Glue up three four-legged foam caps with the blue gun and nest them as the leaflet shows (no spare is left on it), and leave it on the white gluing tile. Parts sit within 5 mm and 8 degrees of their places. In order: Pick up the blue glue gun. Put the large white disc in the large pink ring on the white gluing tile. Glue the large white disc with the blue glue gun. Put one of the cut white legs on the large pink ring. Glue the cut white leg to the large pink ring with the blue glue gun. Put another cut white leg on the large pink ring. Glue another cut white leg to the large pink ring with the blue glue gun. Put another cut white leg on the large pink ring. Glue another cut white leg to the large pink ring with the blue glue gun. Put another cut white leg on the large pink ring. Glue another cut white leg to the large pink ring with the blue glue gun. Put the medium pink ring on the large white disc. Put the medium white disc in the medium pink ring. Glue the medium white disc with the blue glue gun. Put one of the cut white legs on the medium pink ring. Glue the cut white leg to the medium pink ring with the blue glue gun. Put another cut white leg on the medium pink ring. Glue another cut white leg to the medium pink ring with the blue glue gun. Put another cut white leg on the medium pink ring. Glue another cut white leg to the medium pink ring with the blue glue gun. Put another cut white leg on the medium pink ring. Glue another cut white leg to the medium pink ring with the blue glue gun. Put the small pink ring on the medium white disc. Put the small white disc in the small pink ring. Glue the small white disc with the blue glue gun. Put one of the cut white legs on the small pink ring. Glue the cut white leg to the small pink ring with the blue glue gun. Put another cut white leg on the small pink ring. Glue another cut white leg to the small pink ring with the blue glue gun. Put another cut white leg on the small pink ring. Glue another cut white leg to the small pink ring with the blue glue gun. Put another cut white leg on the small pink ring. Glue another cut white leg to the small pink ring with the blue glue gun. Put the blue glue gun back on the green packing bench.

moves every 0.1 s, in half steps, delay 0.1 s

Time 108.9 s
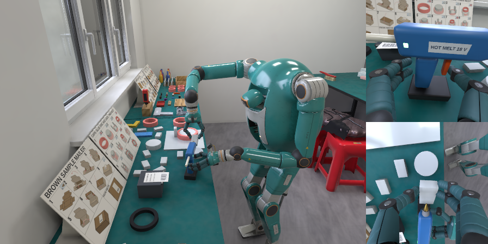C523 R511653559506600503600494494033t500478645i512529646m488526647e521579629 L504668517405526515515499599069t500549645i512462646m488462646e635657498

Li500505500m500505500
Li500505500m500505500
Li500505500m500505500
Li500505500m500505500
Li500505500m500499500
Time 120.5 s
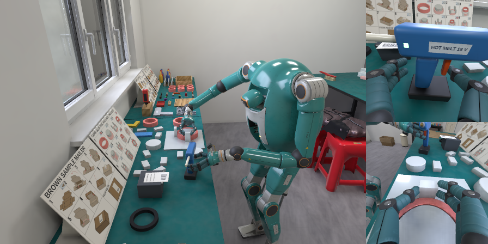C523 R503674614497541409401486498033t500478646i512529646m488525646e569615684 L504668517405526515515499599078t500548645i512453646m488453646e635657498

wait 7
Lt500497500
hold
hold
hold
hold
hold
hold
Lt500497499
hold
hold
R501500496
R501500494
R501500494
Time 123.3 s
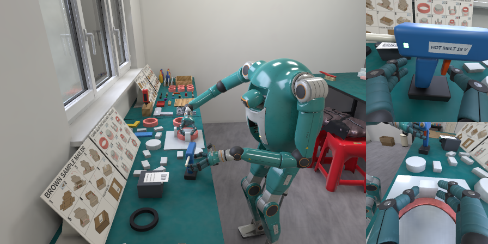C523 R503674613497541409401486498034t500477646i512529646m488526647e569615684 L504668517405526515515499599077t500547645i512453646m488453646e635657498

Rt500490500i500507500m500507500
Ri500504500m500505500
Ri500500501
hold
Ri500497500 Lt500498500
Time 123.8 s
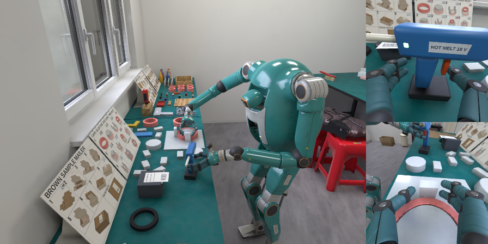C523 R503674613497541409401486498050t500467646i512535646m488533647e569615684 L504668517405526515515499599077t500547646i512453646m488453646e635657498

R499488506i500498500
R499468518
R500452516504500501500
R496444501510500500500
R490450474523502495500
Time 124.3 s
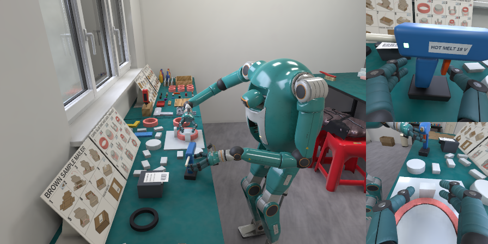C523 R503668616496542409401486498050t500466646i512533647m488533647e570611687 L504668517405526515515499599077t500547646i512453646m488453646e635657497

R486468449539502494500
R484484433552502494500
R481490426559504495500 Lt500498499
R480494418564506494500
R479500414566506494500
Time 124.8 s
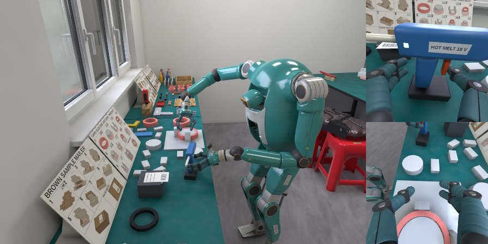C523 R499662603498573432400492495050t500466646i512533647m488533647e556593686 L504668517405526515515499599078t500548646i512453646m488453646e635657498

R476502409570506495500 Lt500497500
R472506407574508495500
R470510404573510497500
R473514411569508498500
R478516420561506499500
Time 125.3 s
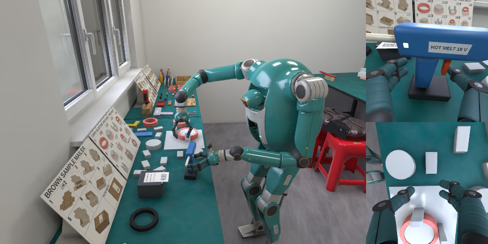C523 R493664581500599489400499498050t500466646i512533647m488533647e528590651 L504668517405526515515499599078t500548645i512453646m488453646e635657498

R484520433551506500500
R488524444541504498500
R493528456529502498500
R497530467514502500500
R499524482506500501500
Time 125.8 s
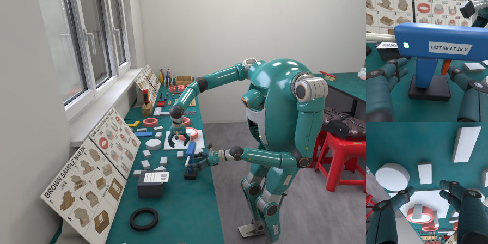C523 R489669565501595532400501502050t500466646i512533647m488533647e524593609 L504668517405526515515499599078t500548645i512453646m488453646e635657498

Lt500496501
hold
hold
R500522500
R500542500
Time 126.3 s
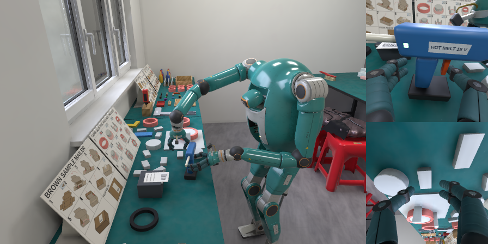C523 R488672562501594534400500502050t500466646i512533647m488533647e525594603 L504668517405526515515499599077t500547646i512453646m488453646e635657498

R502550502
R500546502
R501542504 Lt500498500
R501536504
R499522504
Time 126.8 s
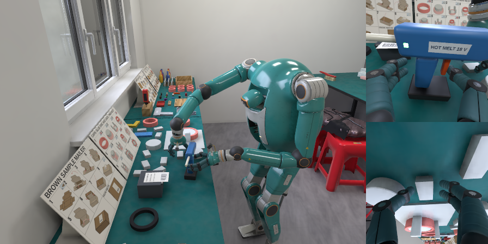C523 R489683563501594534400500502050t500466646i512533647m488533647e528601600 L504668517405526515515499599077t500547646i512453646m488453646e635657498

hold
hold
Rt500505500i500496501m500496500 Lt500498499
Rm500495500
Rt500506500m500495500
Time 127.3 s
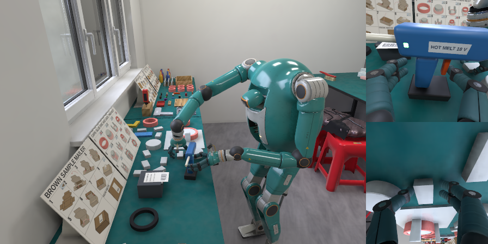C523 R488685564500594534400499502046t500468646i512531646m488532647e529602600 L504668517405526515515499599077t500548646i512453646m488453646e635657498

Rt500506500i500495500m500495500
Rt500506500i500495500m500495500
Rt500506500m500495500
Rt500506500i500495500m500495500
Rt500501500m500499500
